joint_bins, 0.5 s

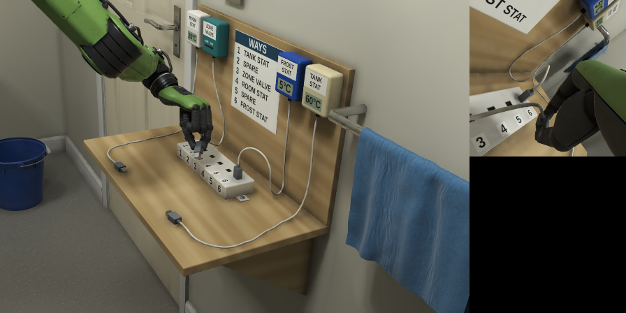R joints -8 42 76 -112 115, 195 -576 97, -38 -14 -91, -58 -73 35, 5, tips 15 33 124, 15 61 125, 6 45 63, -10 43 56. Torso joints 839. Camera -953 -450 621, 89 -16 -43, -15 -99 6

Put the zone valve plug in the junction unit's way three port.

128 130 135 133 174 0 128 128 128 128 128 128 128 128 128 128 128 128 128
